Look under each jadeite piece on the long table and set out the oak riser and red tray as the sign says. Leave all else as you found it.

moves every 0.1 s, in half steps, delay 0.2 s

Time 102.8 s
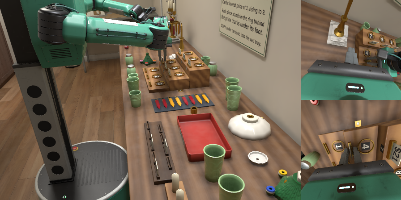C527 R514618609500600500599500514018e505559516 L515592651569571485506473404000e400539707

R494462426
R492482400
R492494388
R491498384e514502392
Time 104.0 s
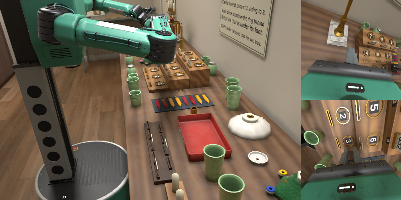C527 R510608552500600501599499514018e509556461 L515592651569571485506473404000e399538707

R489500386499502501500
R489500386
R492500385499500499500
R491500384
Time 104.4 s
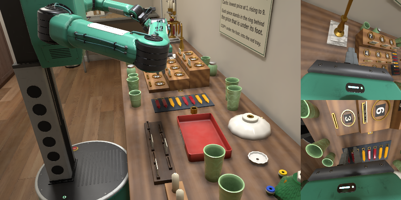C527 R508608528500600500599500513018e501554438 L515592651569571485506473404000e399538707

R491498387e427480406
R491500387e422476411
R492500385e415476416
R491500387
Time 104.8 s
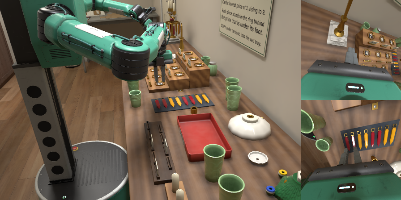C527 R507608505501600500599499513018e486551417 L515592651569571485506473404000e399538707

R491498384
R491498384500502500500
R491500387
R491500387
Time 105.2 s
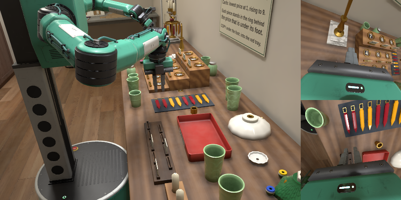C527 R506608481500600500599500513018e467547399 L515592651569571485506473404000e399539707

R492498388
R491498387
R491500387
R491500387
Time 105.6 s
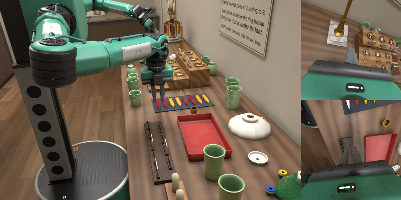C527 R504608457500600500599500512018e445541389 L515592651569571485506473404000e400539707

R491498387
R491498387
R491498387
R491500387e446490495
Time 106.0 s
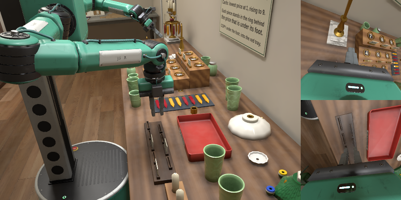C527 R503608434500600501599500512018e427536384 L515592651569571485506473404000e400539707

R491498390
R491500387
R489506391
R492524411
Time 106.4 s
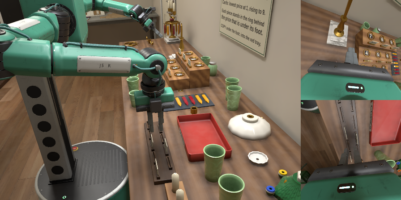C527 R501609407500600501599500512018e413532383 L515592651569571485506473404000e400539707

R494544435
R496556465
R499552487
R499532499
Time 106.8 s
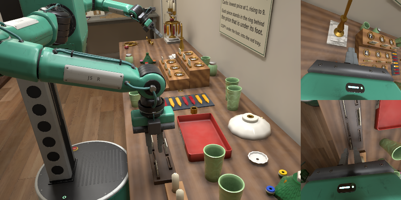C527 R500615393500600501599500512018e412531383 L515592651569571485506473404000e400539707

R497510500499502499500
hold
R499498501
R500502500
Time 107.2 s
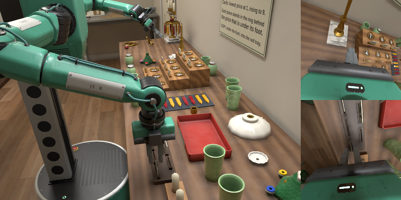C527 R500621392500600500599500512018e414531383 L516592651569571485506473404000e400539707

R501514501
R503528500
R503536500
R500534500
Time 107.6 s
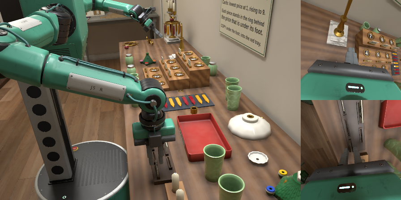C527 R500624392500600500599500512018e414531383 L515592651569571485506473404000e400539707

R497520500
hold
hold
R499498501500500500482
